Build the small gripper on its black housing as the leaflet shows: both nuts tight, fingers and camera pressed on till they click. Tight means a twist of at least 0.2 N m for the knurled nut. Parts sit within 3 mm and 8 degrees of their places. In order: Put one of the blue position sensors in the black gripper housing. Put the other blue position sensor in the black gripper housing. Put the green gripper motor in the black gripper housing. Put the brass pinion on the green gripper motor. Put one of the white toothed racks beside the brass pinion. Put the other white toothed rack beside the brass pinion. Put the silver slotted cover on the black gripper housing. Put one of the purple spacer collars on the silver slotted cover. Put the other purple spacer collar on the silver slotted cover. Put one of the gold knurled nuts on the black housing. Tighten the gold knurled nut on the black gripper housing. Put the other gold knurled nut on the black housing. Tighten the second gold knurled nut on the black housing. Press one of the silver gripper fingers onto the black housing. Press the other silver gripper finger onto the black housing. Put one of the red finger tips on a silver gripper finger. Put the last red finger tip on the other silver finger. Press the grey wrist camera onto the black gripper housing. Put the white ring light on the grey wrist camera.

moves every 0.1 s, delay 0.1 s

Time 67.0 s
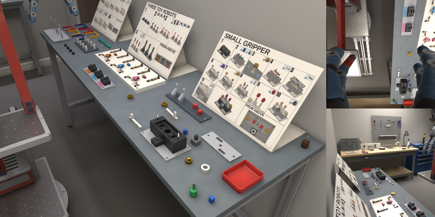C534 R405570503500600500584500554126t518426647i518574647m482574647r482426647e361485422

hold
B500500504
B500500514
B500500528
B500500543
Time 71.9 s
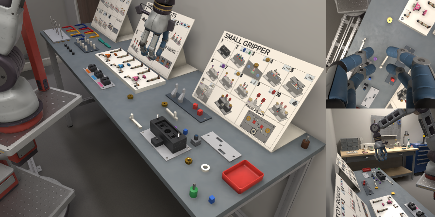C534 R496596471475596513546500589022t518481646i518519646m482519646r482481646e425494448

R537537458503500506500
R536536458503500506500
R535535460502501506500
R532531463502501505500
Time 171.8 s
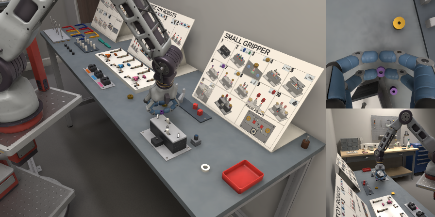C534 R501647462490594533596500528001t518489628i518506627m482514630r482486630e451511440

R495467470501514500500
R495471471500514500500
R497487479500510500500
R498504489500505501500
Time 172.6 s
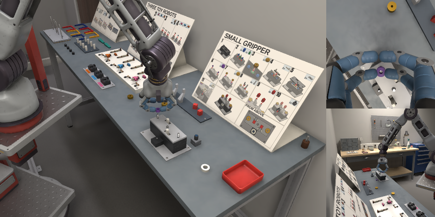C534 R499635448498594535600500506001t518489628i518506627m482514630r482486630e440503432

R499509499
R499510499499500500500
R500507500
R500504500
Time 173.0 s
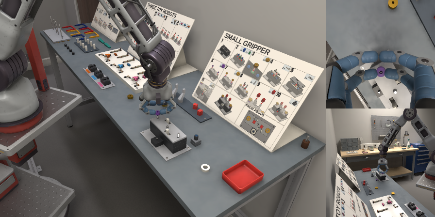C534 R499639448498594534600500506001t518489628i518506627m482514630r482486630e442504432

R500502500
hold
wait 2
R500503500
R500507500
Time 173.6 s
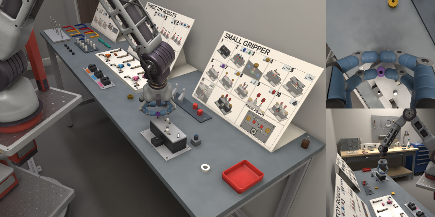C534 R499639448498594534600500506001t518489628i518506627m482514630r482486630e443505432

R500509500
R500508500
R500505500
hold
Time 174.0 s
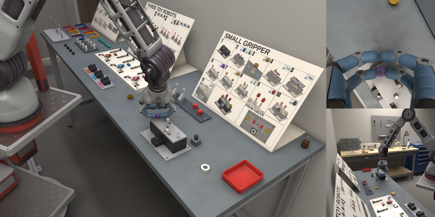C534 R499642448498594534600500506001t518489628i518506627m482514630r482486630e445506432

hold
hold
Rt500499501i500501501m500493497r500506497
Rt500496502i500506503m500498499r500501499
Rt500492502i500512503m500504500r500496500
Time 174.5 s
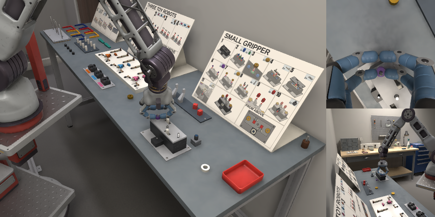C534 R499643448498594534600500506001t518489628i518506627m482514630r482486630e445507432

Rt500492502i500513503m500506500r500494500
Rm500506500r500494500
Rr500497501
Rm500501500
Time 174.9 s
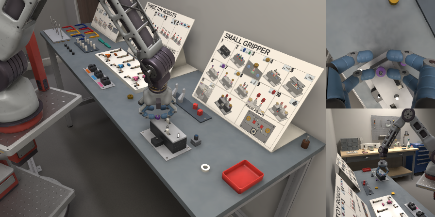C534 R499643448498594534600500506022t518481630i518518630m482519630r482481630e445507432

hold
R500497500
R500492500
R500487500
R500485500
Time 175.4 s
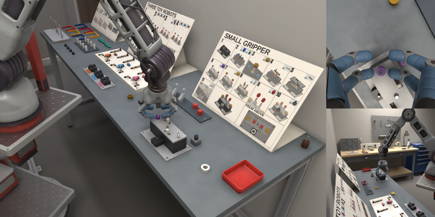C534 R499641448498594534600500506024t518480631i518520630m482520630r482480631e444506432

R500488500
hold
hold
hold
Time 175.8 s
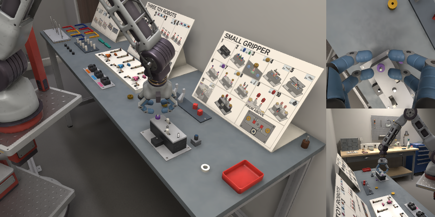C534 R499637448498594534600500506024t518480631i518520630m482520630r482480631e441504432

R505498500499508500500t500498500i500502500m500502500r500498499
R510496501499517500500
R518497502498529500500r500498500
R525500502497539501500
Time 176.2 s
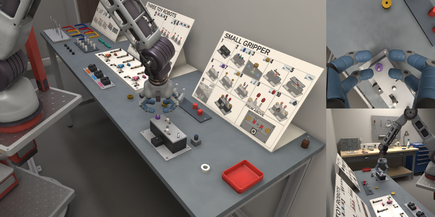C534 R501636448502594533600500495027t518478631i518521631m482521630r482479630e440503433

R529504501496546502500
R529508500496547502500
R526518499497543502500
R522528500498536501500
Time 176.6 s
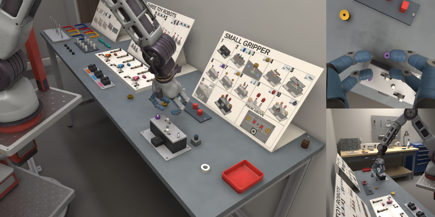C534 R512638448516596523580501440028t518478631i518522631m482522630r482478631e442504436

R514531500499523501500
R506525500499510500500
R501514499
R500506500
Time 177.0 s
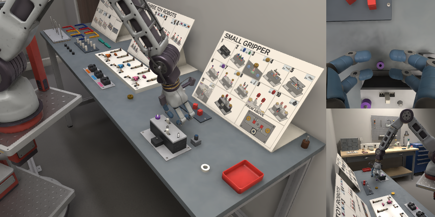C534 R519648448521597514555500416028t518478631i518522631m482522630r482478631e450510439

hold
hold
R499507500
R498515500501501500500
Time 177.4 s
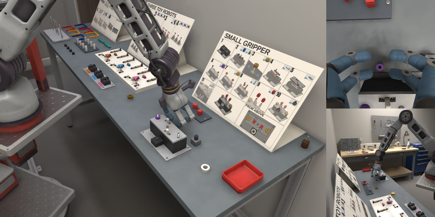C534 R519650448522597514555500416028t518478631i518522631m482522630r482478631e451511439

R498520500
R500518500
R500512500
hold
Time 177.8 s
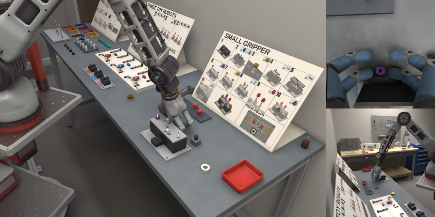C534 R518657448522597514554500416028t518478631i518522631m482522630r482478631e455515438

Rm500500501
hold
Rt500503500i500498500m500499501r500501501
Rt500506500i500495500m500496501r500505501
Rt500509500i500492500m500492501r500508501
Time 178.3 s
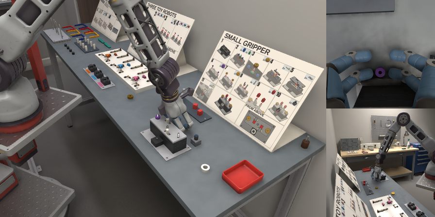C534 R518658448522597514554500416026t518479631i518521630m482521630r482479630e455516438

Rt500503500i500495500m500496500r500505500
Rt500502500i500495500m500495500r500505500
Rt500501500i500496500m500495500r500504500
Rt500502500m500500501r500500501
